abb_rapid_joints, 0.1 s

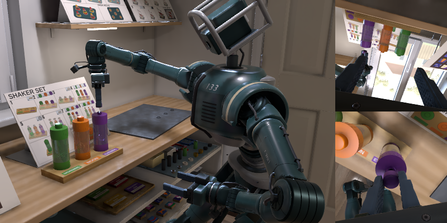R joints 105 54 -84 98 101 -106 49, 453 -273 220, -1 -1 -100, -4 -100 1, 24. L joints 45 71 -124 140 -98 -53 -55, 254 109 52, 69 -72 1, 72 69 -1, 78. Torso joints 275. Base. Camera 530 1020 558, -26 -93 -28, -96 26 1
T_ROB_R: MoveAbsJ [104.5,53.8,-84.1,98.4,101.4,-106.4,48.8], vmax, fine, tool0;
T_ROB_R: g_MoveTo 23.9;
T_ROB_L: MoveAbsJ [45.5,71.5,-124.1,139.6,-98.3,-53.5,-55.3], vmax, fine, tool0;
T_ROB_L: g_MoveTo 78.5;
Set_torso [274.9];
Set_base [0.0,0.0,0.0];

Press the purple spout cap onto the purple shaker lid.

T_ROB_R: MoveAbsJ [103.5,54.3,-84.3,99.3,100.7,-105.2,49.0], vmax, fine, tool0;
T_ROB_R: g_MoveTo 0.0;
T_ROB_L: MoveAbsJ [45.4,71.4,-124.1,139.5,-98.4,-53.5,-55.1], vmax, fine, tool0;
Set_base [-0.1,-0.1,0.0];
